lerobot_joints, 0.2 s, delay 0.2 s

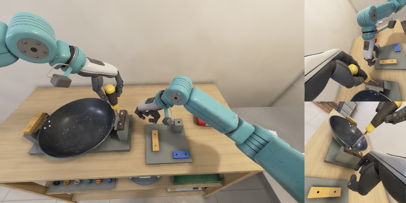R joints 54 20 -53 106 51 -79 3, 456 1 142, 0 0 -100, 49 87 0, 6, tips 17 32 106, 18 63 108, 6 43 75. L joints 113 49 -95 118 90 -57 21, 456 115 296, 0 1 -100, -63 77 1, 23, tips 15 -26 124, 24 -64 126, 6 -63 125. Torso joints 319. Base. Head -3 46. Camera 144 -4 576, 70 -4 -72, -5 -100 0
{"right_j1.pos": 54.1, "right_j2.pos": 19.9, "right_j3.pos": -53.0, "right_j4.pos": 106.5, "right_j5.pos": 51.2, "right_j6.pos": -78.6, "right_j7.pos": 3.5, "right_grip.pos": 7, "right_thumb_x.pos": 17.3, "right_thumb_y.pos": 31.6, "right_thumb_z.pos": 106.3, "right_index_x.pos": 18.1, "right_index_y.pos": 62.6, "right_index_z.pos": 108.1, "right_middle_x.pos": 6.2, "right_middle_y.pos": 43.4, "right_middle_z.pos": 74.6, "left_j1.pos": 113.2, "left_j2.pos": 49.5, "left_j3.pos": -95.0, "left_j4.pos": 117.7, "left_j5.pos": 90.4, "left_j6.pos": -57.1, "left_j7.pos": 20.7, "left_grip.pos": 24, "left_thumb_x.pos": 15.0, "left_thumb_y.pos": -25.8, "left_thumb_z.pos": 124.4, "left_index_x.pos": 23.5, "left_index_y.pos": -64.0, "left_index_z.pos": 125.7, "left_middle_x.pos": 6.0, "left_middle_y.pos": -62.9, "left_middle_z.pos": 125.4, "t1.pos": 318.5, "forward.pos": 0.0, "left.pos": 0.0, "turn_left.pos": 0.0, "pan.pos": -2.9, "tilt.pos": 45.7}

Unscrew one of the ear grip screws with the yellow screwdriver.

{"right_j1.pos": 54.1, "right_j2.pos": 19.9, "right_j3.pos": -53.0, "right_j4.pos": 106.5, "right_j5.pos": 51.2, "right_j6.pos": -78.6, "right_j7.pos": 3.5, "right_grip.pos": 6, "right_thumb_x.pos": 17.4, "right_thumb_y.pos": 30.7, "right_thumb_z.pos": 106.6, "right_index_x.pos": 18.0, "right_index_y.pos": 62.2, "right_index_z.pos": 108.4, "right_middle_x.pos": 6.2, "right_middle_y.pos": 43.4, "right_middle_z.pos": 75.0, "left_j1.pos": 115.3, "left_j2.pos": 38.6, "left_j3.pos": -95.6, "left_j4.pos": 124.4, "left_j5.pos": 68.8, "left_j6.pos": -83.9, "left_j7.pos": 86.3, "left_grip.pos": 8, "left_thumb_x.pos": 17.2, "left_thumb_y.pos": -46.8, "left_thumb_z.pos": 118.4, "left_index_x.pos": 21.6, "left_index_y.pos": -51.1, "left_index_z.pos": 121.8, "left_middle_x.pos": 6.2, "left_middle_y.pos": -54.4, "left_middle_z.pos": 122.1, "t1.pos": 318.0, "forward.pos": 0.0, "left.pos": 0.1, "turn_left.pos": 0.0, "pan.pos": -3.0, "tilt.pos": 45.7}
